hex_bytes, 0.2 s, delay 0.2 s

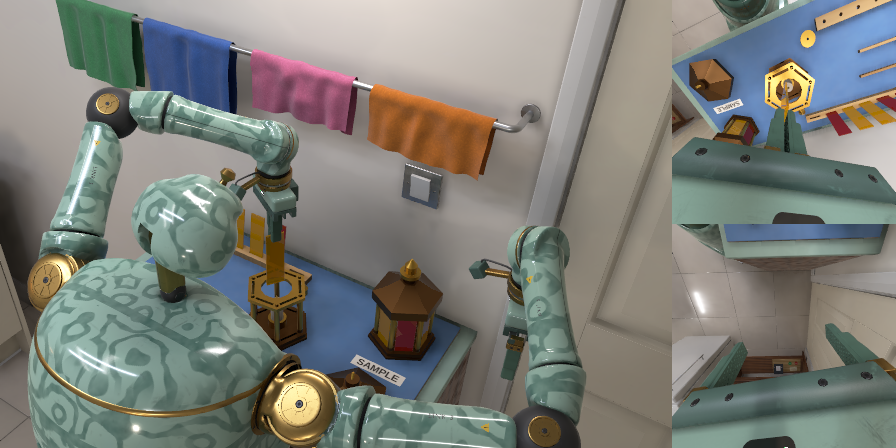R 333 845 799, 1 100 0, 33 0 94, 110. L -91 829 1074, 0 100 0, -44 0 90, 3. Base. Camera 1119, 2 60 80, 100 -4 0

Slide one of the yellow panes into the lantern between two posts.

8008008008008008000007EB7D88698038137D3FFF800800800
